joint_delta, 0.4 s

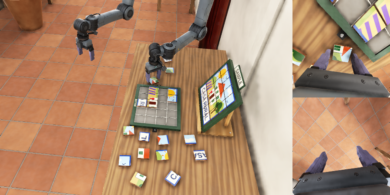R joints 19 1 6 81 -3 -100 -3, 540 -293 945, 0 0 -100, 0 100 0, 94. L joints -3 -2 -9 95 -43 -94 -64, 383 126 867, -1 0 -100, 90 -44 -1, 67. Torso joints 586. Base. Camera 1393 754 1873, -59 -39 -71, -58 81 3

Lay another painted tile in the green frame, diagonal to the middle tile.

L502511493486503521505460 B500500500
